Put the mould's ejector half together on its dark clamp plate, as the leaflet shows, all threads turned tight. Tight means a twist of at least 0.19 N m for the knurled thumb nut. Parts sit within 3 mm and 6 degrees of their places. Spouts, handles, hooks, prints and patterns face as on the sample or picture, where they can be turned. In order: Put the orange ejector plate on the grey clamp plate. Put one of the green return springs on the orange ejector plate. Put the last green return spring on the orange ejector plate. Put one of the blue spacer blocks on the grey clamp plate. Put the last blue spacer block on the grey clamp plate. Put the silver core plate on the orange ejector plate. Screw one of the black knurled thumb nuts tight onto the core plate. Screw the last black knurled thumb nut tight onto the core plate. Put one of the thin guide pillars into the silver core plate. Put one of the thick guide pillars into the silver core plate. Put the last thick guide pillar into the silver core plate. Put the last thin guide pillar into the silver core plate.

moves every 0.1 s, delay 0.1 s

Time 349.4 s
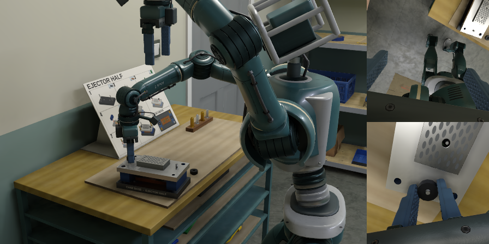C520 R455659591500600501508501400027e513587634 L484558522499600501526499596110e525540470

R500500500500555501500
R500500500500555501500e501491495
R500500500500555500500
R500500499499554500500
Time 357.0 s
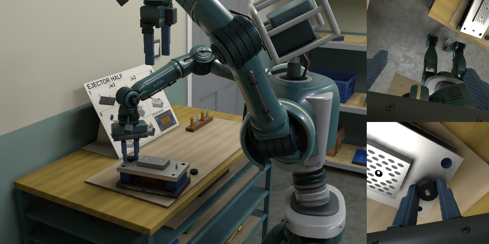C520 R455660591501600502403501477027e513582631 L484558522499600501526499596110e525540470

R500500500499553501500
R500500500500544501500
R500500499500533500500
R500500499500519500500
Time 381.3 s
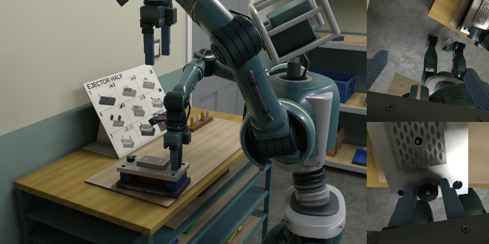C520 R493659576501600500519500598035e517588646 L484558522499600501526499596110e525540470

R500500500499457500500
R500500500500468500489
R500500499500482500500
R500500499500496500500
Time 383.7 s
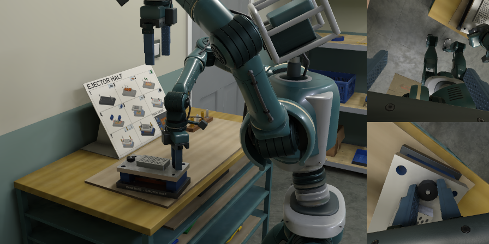C520 R493659576501600500522500402027e519577641 L485558522499600501526499596110e525540470

R500501500500555499500
R500501500500555499500
R500501500500555499500
R500501500501555499500
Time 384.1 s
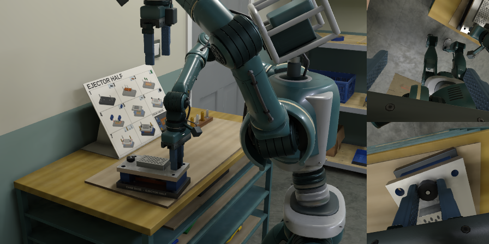C520 R493659576501600500444500417027e520571638 L485558522499600501526499596110e525540470

R500501500501555499500
R500501500500553499500e505485487
R500501500501545499500
R500501500501534499500
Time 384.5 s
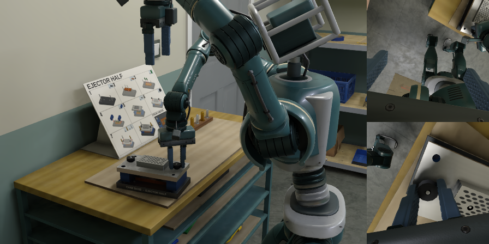C520 R493659576501600499401501484027e522565634 L485558522499600501526499596110e525540470

R500501500500519499500
hold
hold
R500501500500499500510
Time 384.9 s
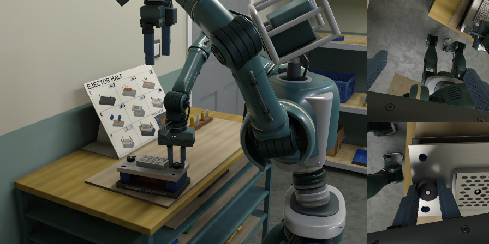C520 R493659576501600500401501516027e523562631 L485558522499600501526499596110e525540470

R500501500500497500508
R500501500500487499500
R500500500500475499500
R500499500500461500500
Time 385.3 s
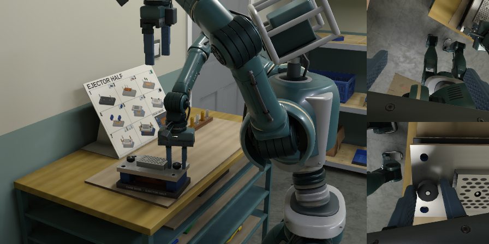C520 R493659576501600500400501503035e522564633 L484558522499600501526499596110e525540470

R500499500499451500500
R500500500499446500500
R500500500500445500500
R500500500500446501500
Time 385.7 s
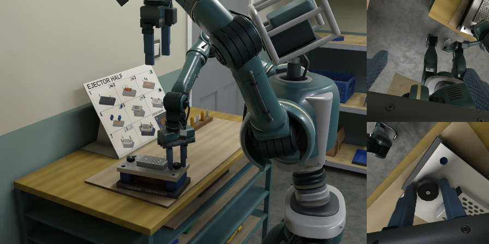C520 R493659576502600500417501444035e521569637 L484558522499600501526499596110e525540470

R500500500499446501500
R500500500500445500500
R500500500500445500500
R500500500500446500500e498509505
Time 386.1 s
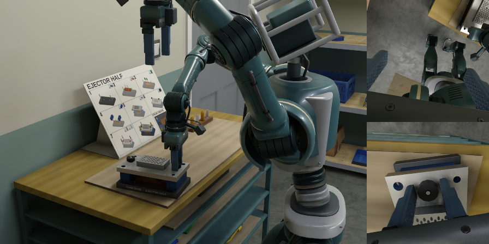C520 R494659576501600500484501401035e519575640 L485558522499600501526499596110e525540470

R500500500500445500500
R500500500499445500500
R499500500499445500500
R500501501500446500500e499507503
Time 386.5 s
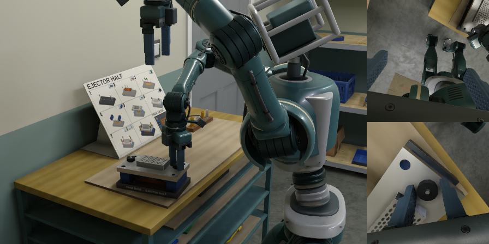C520 R493659576502600500561499421035e518580642 L485558522499600501526499596110e525540470

R500500500500446501500
R500500500499445500500
R500500500499445500500
R500500500500446500500
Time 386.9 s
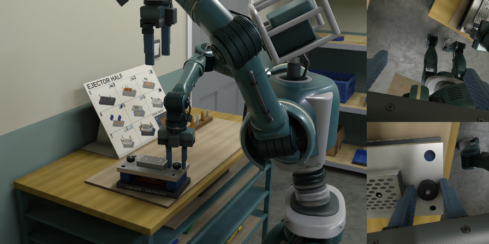C520 R493659576501600500600499501035e518585644 L485558522499600501526499596110e525540470

R500500500500445501500e499505501
R500500500500445500500
R500500500500445500500
R500500500500446500500
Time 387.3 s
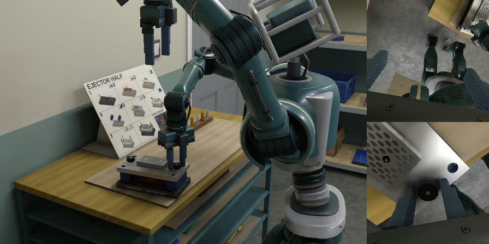C520 R493659576501600500575499566035e517586645 L485558522499600501526499596110e525540470

R500500500500446500500
R500500500499445500500e500504501
R500500500499445500500
R500500500500445500500
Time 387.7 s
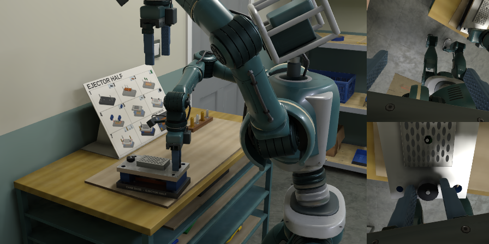C520 R493659576501600500503500600035e517589646 L484558522499600501526499596110e525540470

R500500500500447500500
R500500500500456500500
R500500500500467501489
R500501500500482500500
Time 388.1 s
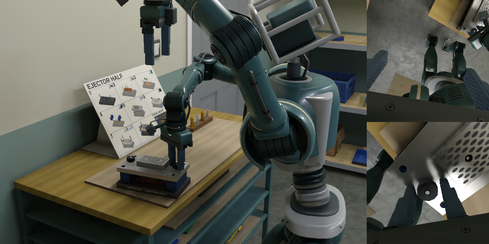C520 R493659576501600500434501575035e517592646 L484558522499600501526499596110e525540470

R500500500500496500500
R500500501500512500500
R500500501500525500500e501494500
R500500501500539500495
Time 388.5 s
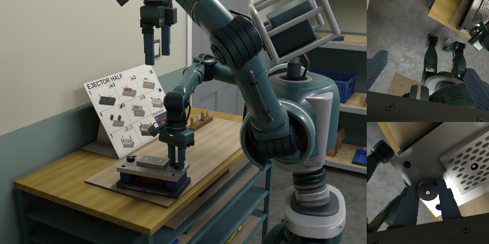C520 R493659576501600500428501569027e517592647 L484558522499600501526499596110e525540470

R500500500500550500500
R500500500500554500500
R500500500500555500500e500493497
R500500500500555499500
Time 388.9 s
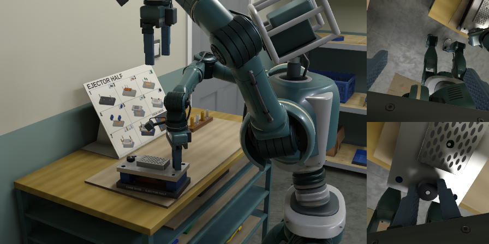C520 R493659576500600500497500600027e517589646 L484558522499600501526499596110e525540470

R500500500500555499500
R500500500500555499500
R500500500501555499500e501491498
R500500500501555499500
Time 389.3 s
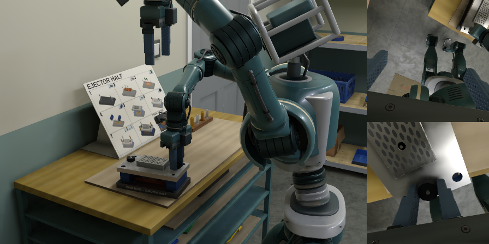C520 R493659576501600500563500577027e517588646 L485558522499600501526499596110e525540470

R500500500501555499500
R500500500500555499500
R500501500500555499500e501491496
R500500500501555499500
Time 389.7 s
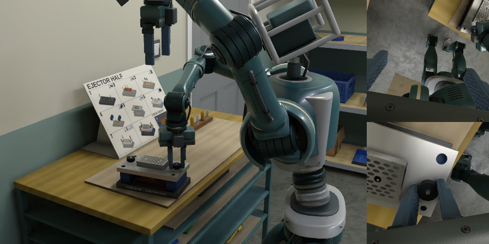C520 R493659576501600500600499507027e518585644 L485558522499600501526499596110e525540470

R500500500501555499500
R500500500500555499500
R500501500500555500500
R500501500500555500500e502488495
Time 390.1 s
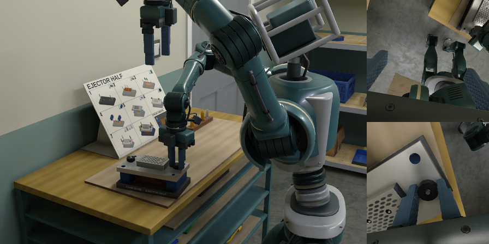C520 R493659576501600500573500431027e518581643 L485558522499600501526499596110e525540470

R500501500500554500500
R500501500500555499500
R500501500500555499500
R500501500500554500500
